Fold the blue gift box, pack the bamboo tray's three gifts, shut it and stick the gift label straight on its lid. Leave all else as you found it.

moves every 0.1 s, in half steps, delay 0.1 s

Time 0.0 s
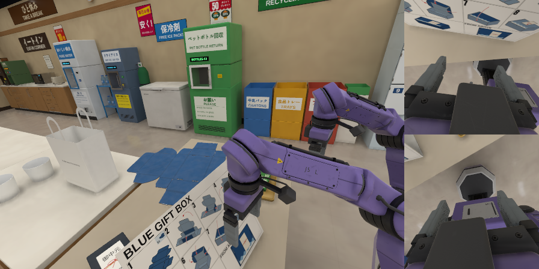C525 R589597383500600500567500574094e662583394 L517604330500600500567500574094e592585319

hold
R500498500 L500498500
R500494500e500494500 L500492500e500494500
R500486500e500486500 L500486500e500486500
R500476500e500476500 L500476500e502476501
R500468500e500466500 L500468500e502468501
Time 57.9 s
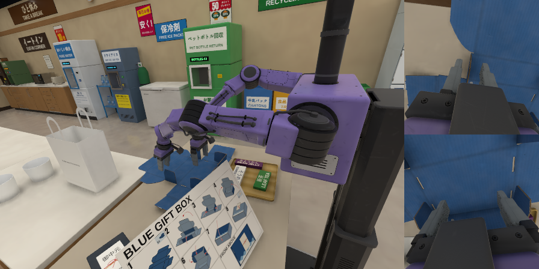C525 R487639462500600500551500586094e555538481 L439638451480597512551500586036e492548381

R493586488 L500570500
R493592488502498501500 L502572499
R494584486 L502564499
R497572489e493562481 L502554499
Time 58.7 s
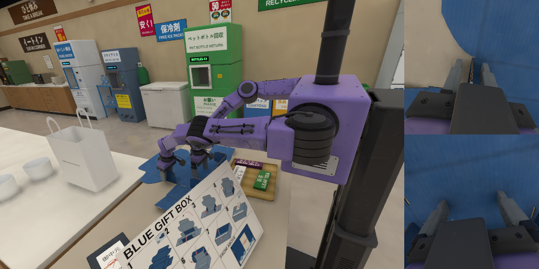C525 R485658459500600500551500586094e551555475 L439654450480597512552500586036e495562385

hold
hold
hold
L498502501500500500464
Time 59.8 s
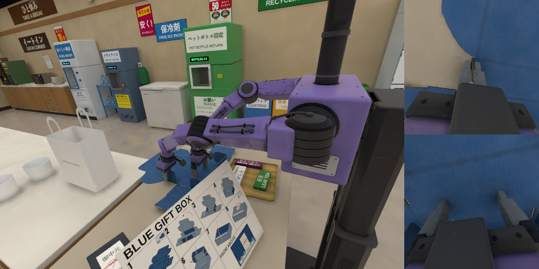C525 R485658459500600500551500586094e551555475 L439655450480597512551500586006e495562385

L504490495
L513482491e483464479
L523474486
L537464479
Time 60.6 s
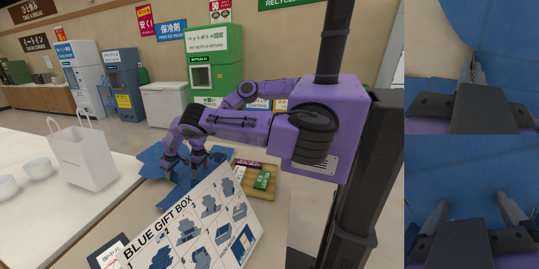C525 R485658459500600500549500587094e551555475 L445650446477596513550500587007e491549380

L570492465
L572504466
L569516467
L564526470497504495500e506474500
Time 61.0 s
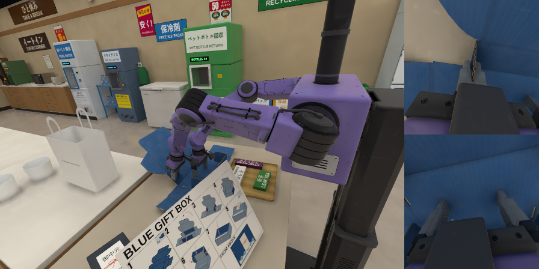C525 R485658458500600500549500587094e551555475 L453648441477596513549500587007e492538378

L556534472
L548540476
L536538483
hold
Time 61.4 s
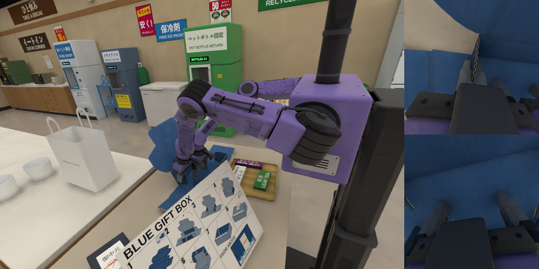C525 R485658458500600500550500587094e551555475 L461650436477596514550499587007e493533378

hold
hold
hold
hold
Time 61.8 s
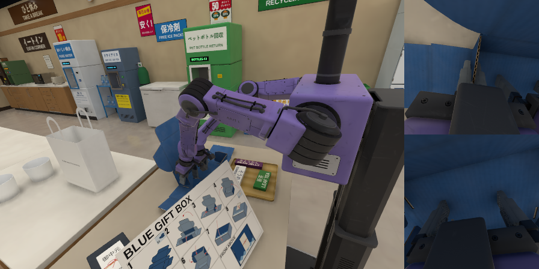C525 R485658458500600500550500587094e551555475 L463651435477596514550499587006e494533379

L509522498495502495505
L512524495495500496500
L517528492497498497500
L517526492499496498500
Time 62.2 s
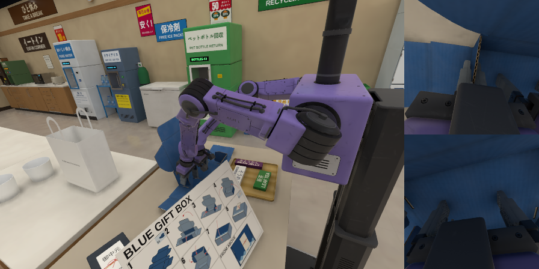C525 R485658458500600500550500587094e551555475 L465652435477596514550499587007e494533380

L517524492499496498500
L515522492499494498500
L512518493
L510516494
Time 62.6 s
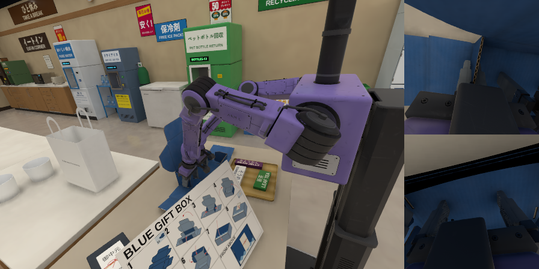C525 R485658458500600500550500587094e551555475 L467654434476596514547499588007e496532383

L507514496497498497500
hold
hold
hold
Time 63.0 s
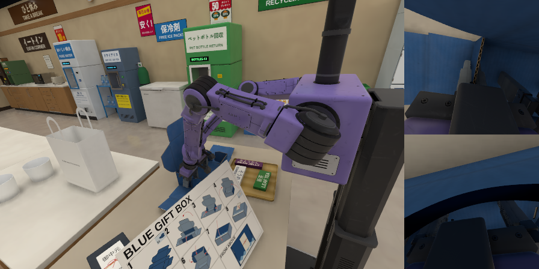C525 R485658458500600500550500587094e551555475 L467655433476596513547500588007e497532384

R498490506500504500495
R498462506
R496416505500502500495
R501378504e517408528
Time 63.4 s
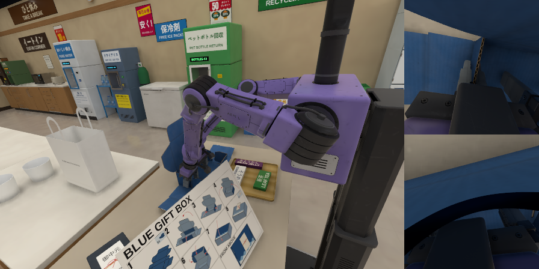C525 R485656459500600500551500586083e551553475 L467655433476596513547500588007e497532384

R514366525500500500495
R531376552
R554414590501498498495
R571452617e572440586
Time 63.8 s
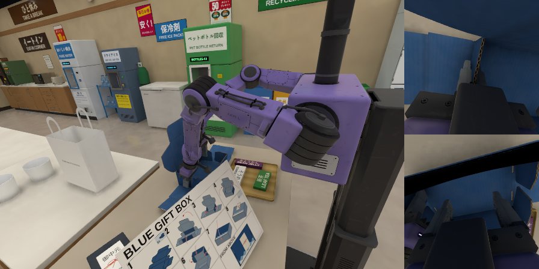C525 R488636464499600500551500586073e555538481 L467655433476596513547500588007e497532384

R583482635499496498500e581462595 L503508497
R588494645499496498500e586476594
R590498645e589484589
R590500645501496498500e592490581
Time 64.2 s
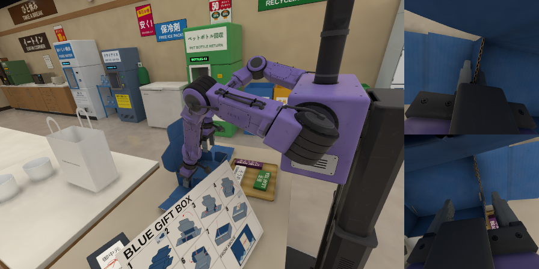C525 R501632485500600500549500587074e567530495 L467655433476596513547500588007e497532384

R591500644500496500500e594494574
R590504645e593504567
R588514645500496500500e589516560
R585528644e579530553
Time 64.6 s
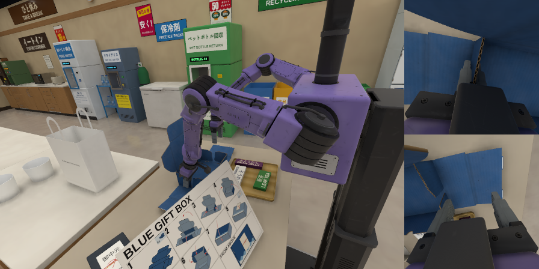C525 R515632508499600500547501588074e582529507 L467655433476596513547500588007e497532384

R578550638501498498500e562544544
R570570627e546556536
R552596597e516568523
R534610563e492574512
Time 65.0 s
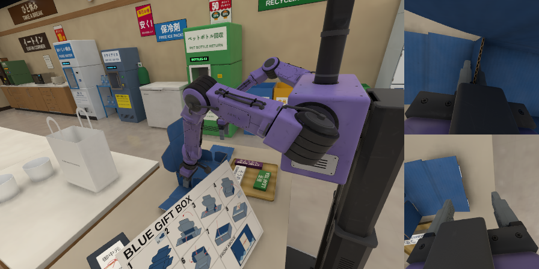C525 R527640529500600499546501589074e594535515 L467655433476596513547500589007e497532384

R516606531e479568502
R507588512
R499556502
hold
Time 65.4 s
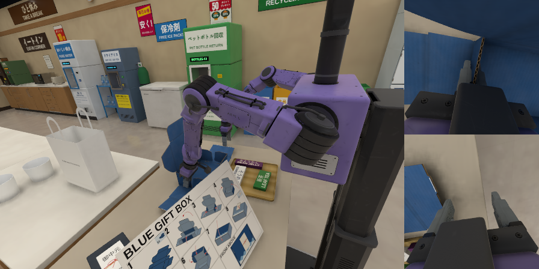C525 R531656535500600499546500589074e592546517 L467655433476596513547500589007e497532384

hold
hold
hold
R493502490
R488498482
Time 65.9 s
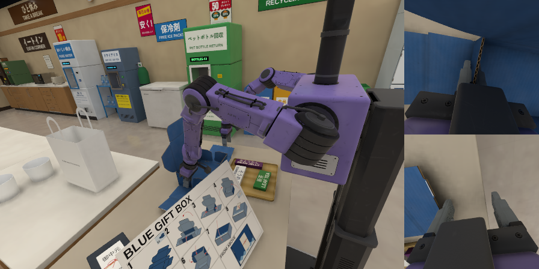C525 R531658535500600500546500589074e591548516 L467655433476596513547500589007e497532384

R484480477
R485456473
R481438466
R475428454e504450495
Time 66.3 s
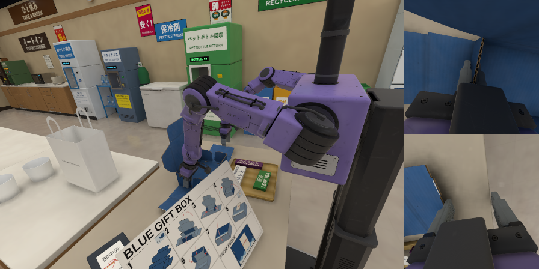C525 R529656533500600500546500589073e590545516 L467655433476596512546500589007e497532384

R469430441e496454491
R464436434
R462446429500500500500
R462454429
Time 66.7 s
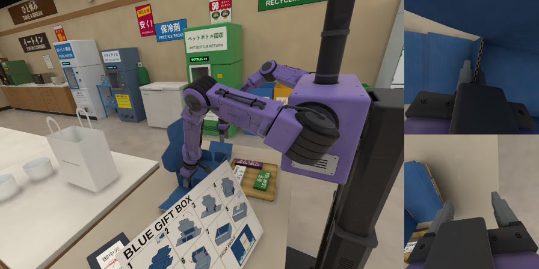C525 R525644525500600500546500589073e590537514 L468655433476596512546500589007e497532384

R463456432
R465458432
R463460430e475472477
R461466425e470476473
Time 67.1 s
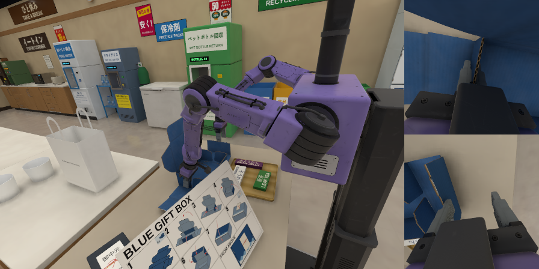C525 R519637514500600500546500589073e586531511 L467655433476596512546500589007e497532384

R458474420e464484471
R456482419
R456490419
R457500422
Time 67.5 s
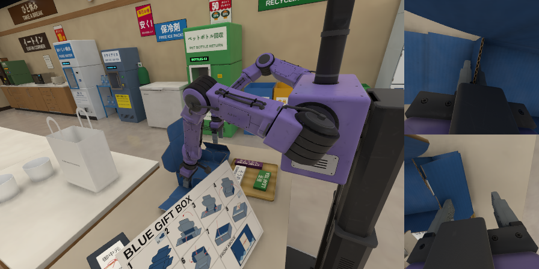C525 R513632502500600500546500589073e581528506 L467655433476596512546500589007e497532384

R462508427
R464516434498500501500
R471518446488500505500
R476520458478500511500e503532518
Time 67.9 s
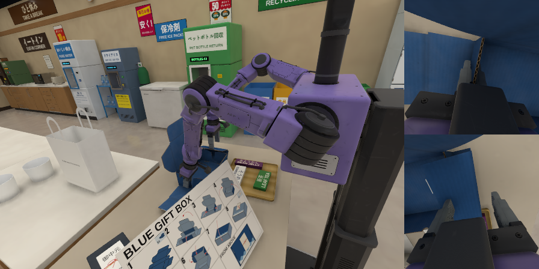C525 R507632490500600500546500589073e574528500 L467655433476596512546500589007e497532384

R482524468471500515500e519542534
R485526471469500516500e524550540
R483524470471500515500
R482520466476500512500
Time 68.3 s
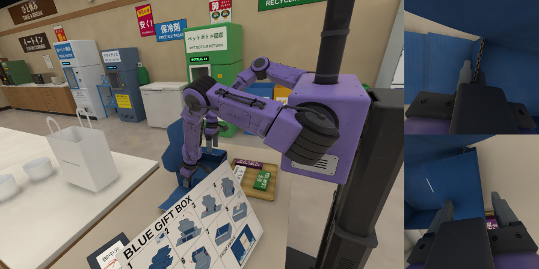C525 R504636484493599487546515588073e575533504 L467655433476596512546500589007e497532384

R482520468
R487522473495500503500
R490528483506500502500
R494532490516502500500
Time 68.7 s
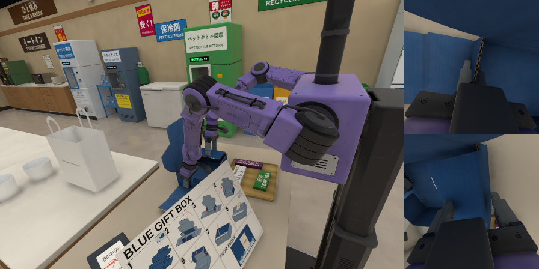C525 R501639479488597477544526586073e575538506 L467655433476596512546500589007e497532384

R497534497524502503500
R498530499524502504500
R500522500518502503500
hold
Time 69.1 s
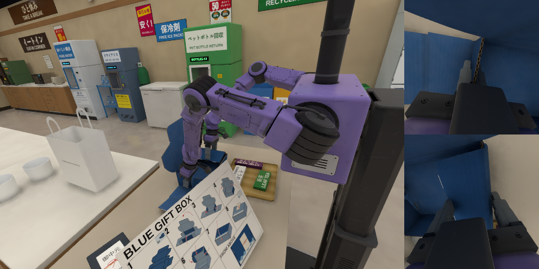C525 R501644477487598487545517588074e570536501 L467655433476596512546500589007e497532384

hold
hold
hold
hold
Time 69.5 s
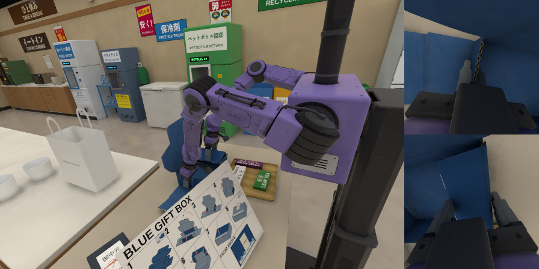C525 R501645477486599491546514588074e569535499 L467655433476596512546500589007e497532384

R504510509518500501471
R508516517533502501500e464466442
R504522514537502510500e459460431
R501526511528502518500e462464429
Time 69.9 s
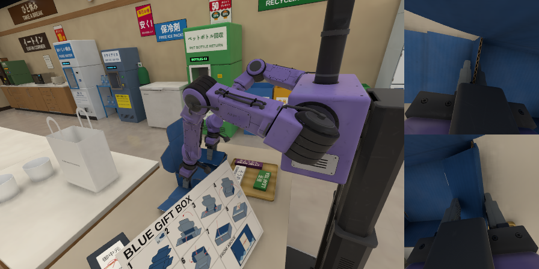C525 R502646479486599499546508589046e567533495 L467655433476596512545500589007e497532384

R500530508521500522500e461468423
R502530507514500523500e460474414
R503530505509500519500e462486419
R503530503506500514500e469496431
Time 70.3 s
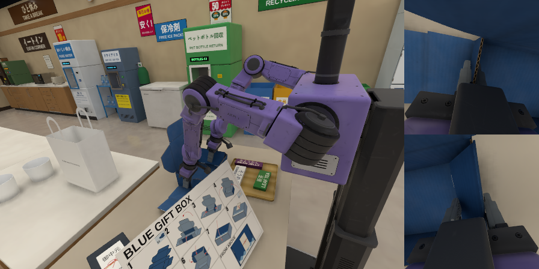C525 R502650480476596513546500589045e560527484 L467655433476596512546500589007e497532384

R503530503e478510461
R503528503e487516486
Re494516500
hold
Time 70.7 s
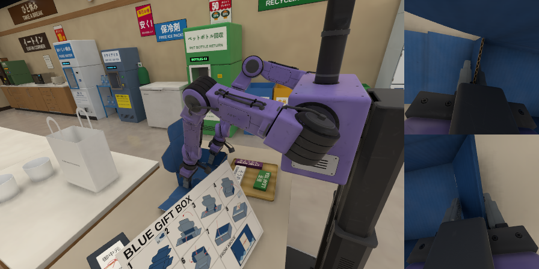C525 R502653481470594515546500589045e557527476 L468655433477596512546500589007e497532384

hold
hold
hold
R506506516495500503490
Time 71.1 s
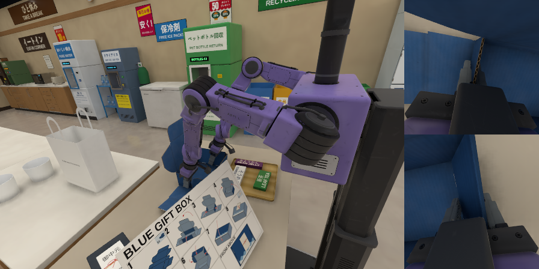C525 R502654481470594516546500589045e556528476 L468655433477596512546500589007e497532384

R513508528490500506490
R513508528488498507490
R510508525492498506490
R503508518499498502490
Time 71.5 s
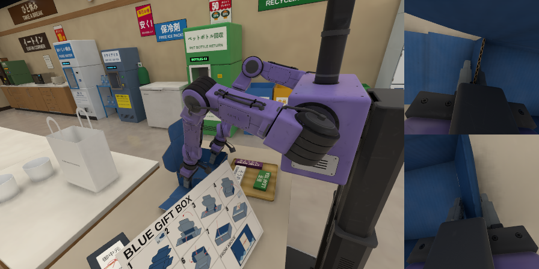C525 R504654482468594512546504588035e558527479 L468655433477597513547500588007e497532384

R501508513507500498490
R499508510511500497490
R498508508511500497490
R496506505509500496490
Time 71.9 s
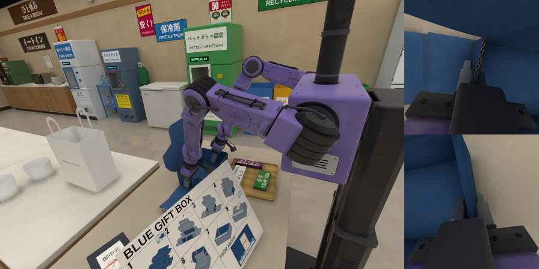C525 R505655484468594512546504589022e558527479 L468655433477597513547500588007e497532384

R495506503507498498490
R494506500504498499491
R494506500502498501492
R496506501502500501492
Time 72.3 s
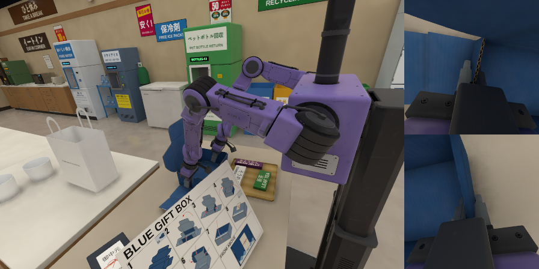C525 R505655485470594515546501589015e557527477 L468655433477597512547500588007e497532384

R496506501502500501493
hold
hold
hold
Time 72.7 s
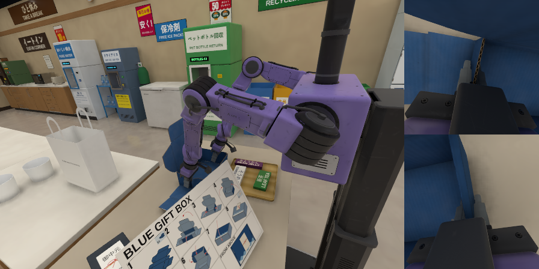C525 R505655485470594516546500589013e557527477 L468655433477597512547500588007e497532384

hold
R494504498
hold
hold
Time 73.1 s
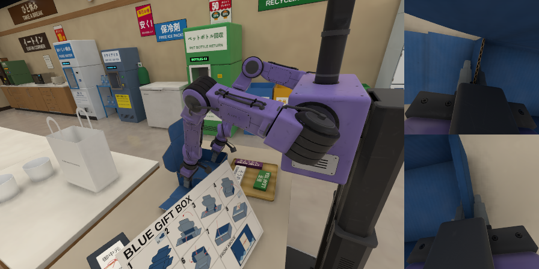C525 R505655485470594516546500589013e557527477 L468655433477597512547500588007e497532384

hold
hold
hold
hold
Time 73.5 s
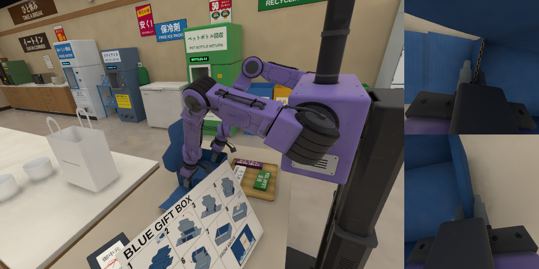C525 R505655485470594516546500589013e557527477 L468655433477597512547500588007e497532384

hold
R498512499500500500506 L496506499500500500540
R500518500 L498502499500500500540
L498480501500500500540
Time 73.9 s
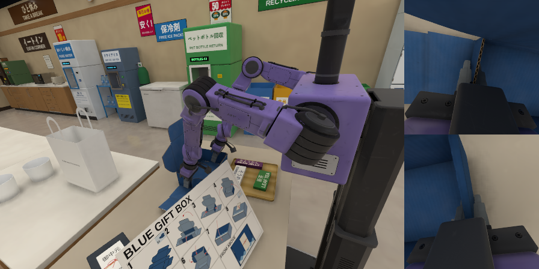C525 R505655485470594516546500589013e557527477 L468655433477597512547500589021e497532384

R500520500 L498452501500500500525
L497418503e499444460
L497394497499500498500e498430441
L490390468496500493500e487432411
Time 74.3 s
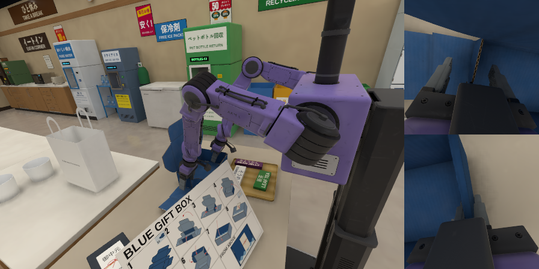C525 R505655485470594516546500589013e557527477 L468650433477596512547500589072e497528381

L481402433494500486500e478444386
L471434394489500480500e467470366
L466466368489500474500
L462492352485500473500
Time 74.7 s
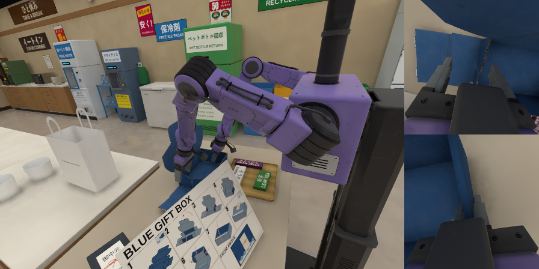C525 R505655484470594516546500589013e557527476 L465633424482598510546500589072e494518366

L459506348485500473500
L454520350487500478500e480534384
L449536355490500483500e483544396
L446560367e485552413
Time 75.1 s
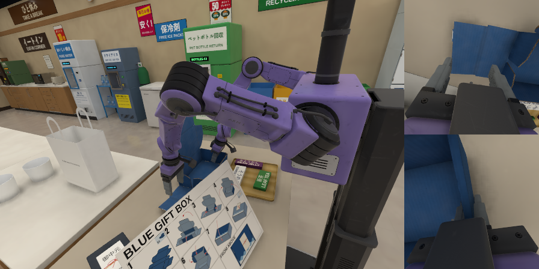C525 R505655484470594516546500589013e557527477 L459633401495600503546500589072e490520345

L446578381
L460598414
L475606449
L488598476
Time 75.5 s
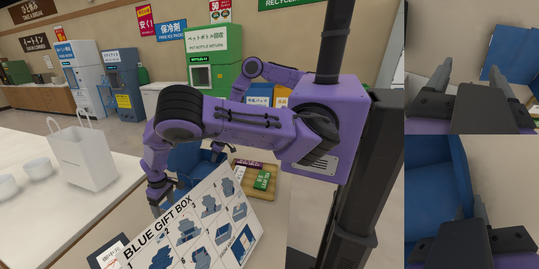C525 R505655484470594516546500589013e557527477 L451643381500600501547500589072e487530334

L496580493
L498550499500500500500
hold
hold
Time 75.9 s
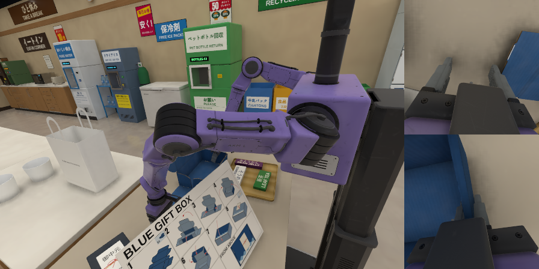C525 R505655484470594516546500589013e557527477 L449657378500600500546500589072e484538337

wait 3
L499502502
L499502504
L499504504
hold
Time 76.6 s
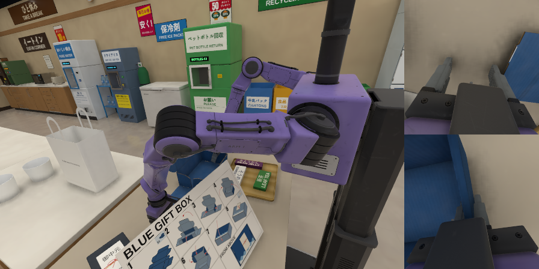C525 R505655484470594516546500589013e557528477 L449658378500600500546500589072e484539337

hold
hold
L503500511
L509496521e500496508
L513478528e502484507
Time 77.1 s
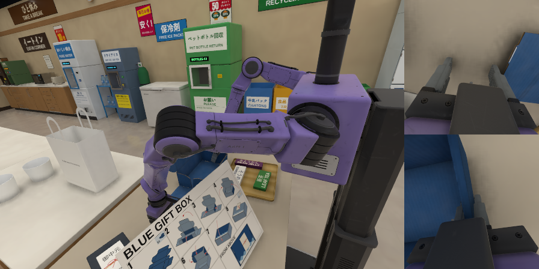C525 R505655484470594516546500589013e557528477 L449658378500600500546500589072e484539338

L514456531e506470502
R500516500 L516438538e510458503
L522428550e512452510
L528430562e513452520
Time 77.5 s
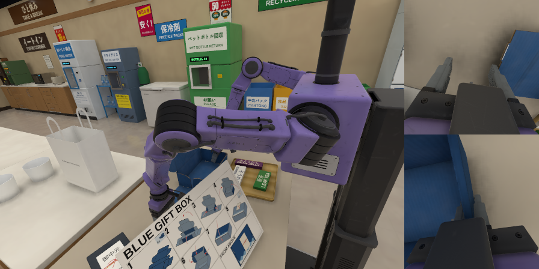C525 R505655484470594516546500589013e557528477 L451653382500600500546500589071e485535338

L534438572e513456528
L535448574e511462536
L536456572e510468540
L535458570e512470541
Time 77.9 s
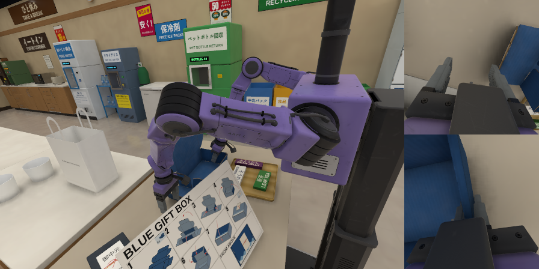C525 R505655484470594516547500589013e557528476 L456642392500600500546500589072e487528342

R498516499 L535458570e512472539
L536460572e513476543
L537464577e512480547
L540472582e512486553
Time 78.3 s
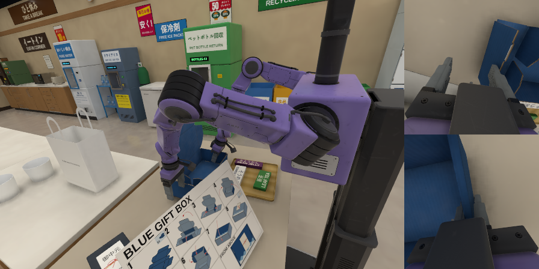C525 R505655484470594516547500589013e557527476 L462635403500600500546500589072e489523348

L539482583e511492557
L539492583e510500561
L538502581e510506561
L535510574e510510561
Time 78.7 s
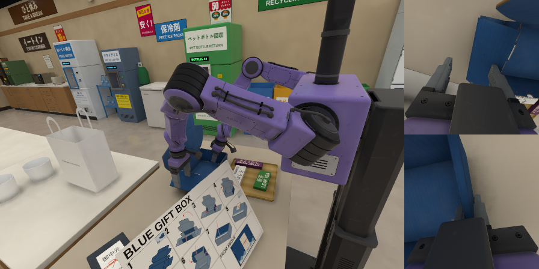C525 R505655484470594516547500588013e557528476 L468632415500600500546500589072e491521357

L533516569502500499500e506516552
L526518555510498494500e497520524
L521520545520500489500e486528492
L515522535529500485500e476536466
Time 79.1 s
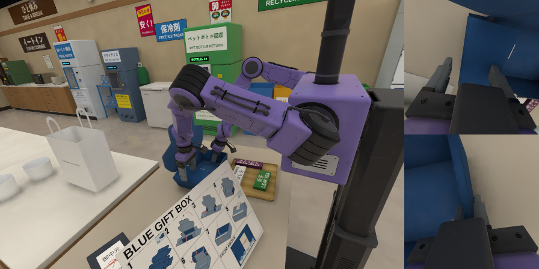C525 R505655484470594516547500588013e557527476 L474633426501600501546499589072e492523365

L514526531531500484500e472542457
L516524533531500486500
L517522536525500486500
L516522533515500492500
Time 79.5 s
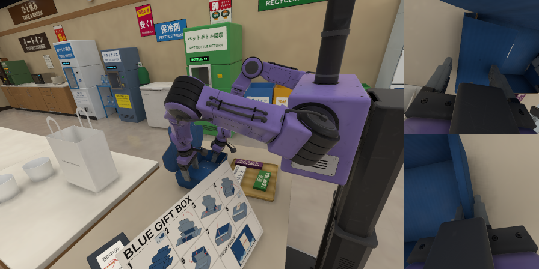C525 R505655484470594516547500588013e557528476 L477637431509598517545481587072e488529360

L511524528505500497500
L507528519496498507500
L503532511490498514500
L500532506488498520500
